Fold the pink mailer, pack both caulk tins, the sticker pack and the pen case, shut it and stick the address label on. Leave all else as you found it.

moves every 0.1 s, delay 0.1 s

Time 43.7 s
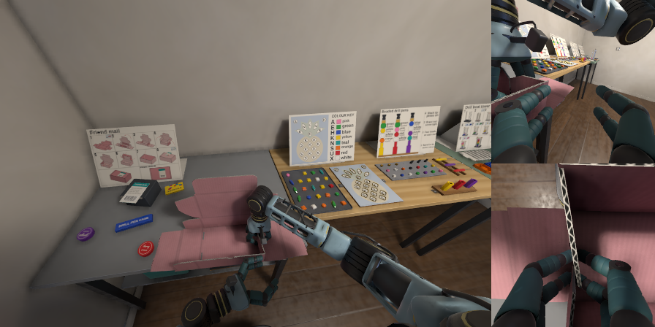C541 R510660324502599488401500489000t519498626i519511628m481505626r481492627e569605284 L513648291588504547547483413063t519540631i519461631m481461631r481540631e433617203

R500510499 L461516485500510500500
R500511499 L451519480500512500500
R500512499 L444518481499512500500i500502499
R500513499 L437514485499510501500i500506499
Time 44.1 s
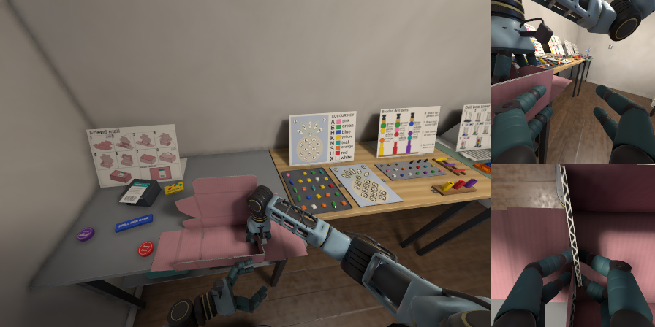C541 R510660325501599488401500489000t519498626i519511628m481505626r481492627e569605284 L501652286593504537537483409071t519540631i519453632m481461631r481540631e423616203

L431510489499509501500i500507499
R500513499t499515492 L427507492499507502500e460487504
Rt499519489 L424505494499507502500
Rt499520487 L423504495499506502500
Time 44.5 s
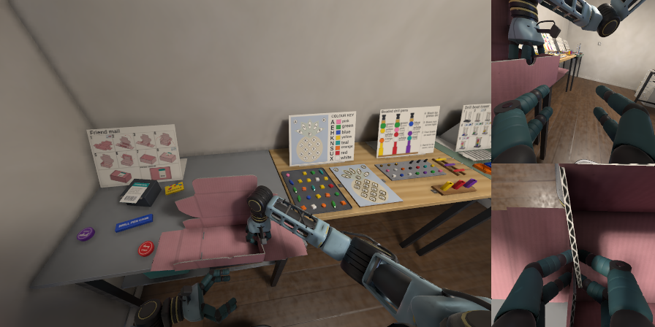C541 R510660325501599488401500489000t519498627i519511627m481506626r481492626e569605284 L478656283596506528528483406064t519540631i519459631m481461631r481540631e410612204

Rt499522483 L423504496500506502500
L424504496500506502500
L424502499500507503500
L425500504501508506500
